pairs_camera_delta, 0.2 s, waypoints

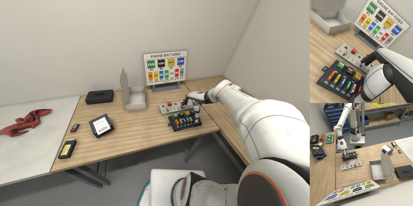R 236 56 694, -1 73 69, -25 -67 70, 136, tips 21 -16 175, 33 147 177, 9 148 178, -14 57 94, -31 55 85. Base. Camera 641, 0 -72 -69

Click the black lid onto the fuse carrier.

position x=+0 y=+0 z=+0 thumb thumb_x=+0 thumb_y=+0 thumb_z=+0 index index_x=+0 index_y=+1 index_z=+0 middle middle_x=+0 middle_y=+0 middle_z=+0 little little_x=+0 little_y=+0 little_z=+0 | base forward=-8 left=+49 turn_left=+0.0
